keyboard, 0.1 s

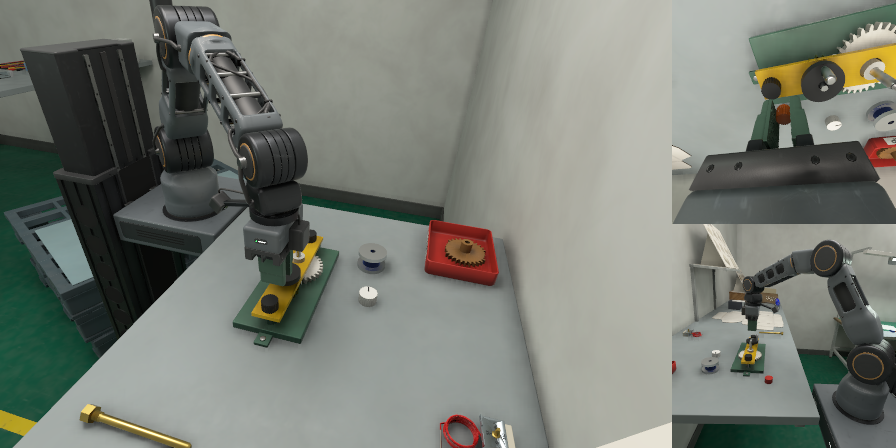R -74 373 453, -1 100 -1, 26 1 97, 17. Base. Camera 482, 3 53 85, 100 -5 0

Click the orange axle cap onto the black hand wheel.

> d2 f2 w16 x17
